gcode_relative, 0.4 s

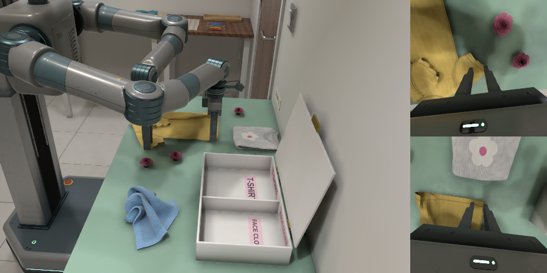R 665 -103 20, 0 0 -100, 1 -100 0, 27. L 435 -173 14, 0 0 -100, 0 -100 0, 32. Base. Camera 659 -1222 723, -2 84 -54, 100 4 4

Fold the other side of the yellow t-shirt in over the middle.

T1 G91 G1 X0.5 Y1.6 Z-2.7 A0.0 B0.0 C0.0 S23.3
T2 G91 G1 X0.3 Y2.4 Z3.1 A0.0 B-0.1 C0.3 S27.2
